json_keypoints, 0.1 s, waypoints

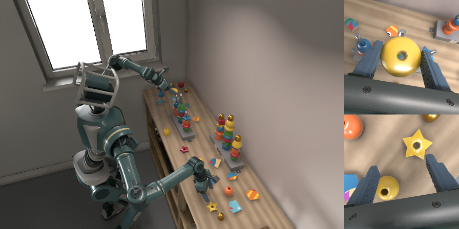R 314 -613 76, 21 -30 -93, -83 -56 0, 70. L 508 -32 317, 66 -21 -72, -30 -95 0, 57. Base. Camera -222 -1103 1166, 43 65 -63, 82 -57 -3
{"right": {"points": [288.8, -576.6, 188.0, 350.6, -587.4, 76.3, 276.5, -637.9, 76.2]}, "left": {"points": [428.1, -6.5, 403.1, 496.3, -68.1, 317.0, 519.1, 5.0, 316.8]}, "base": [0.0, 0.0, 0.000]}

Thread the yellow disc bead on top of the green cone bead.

{"right": {"points": [283.8, -613.3, 184.5, 344.4, -625.1, 72.3, 268.5, -673.0, 72.3]}, "left": {"points": [427.7, -7.7, 403.0, 498.3, -63.4, 316.8, 517.4, 0.6, 316.9]}}
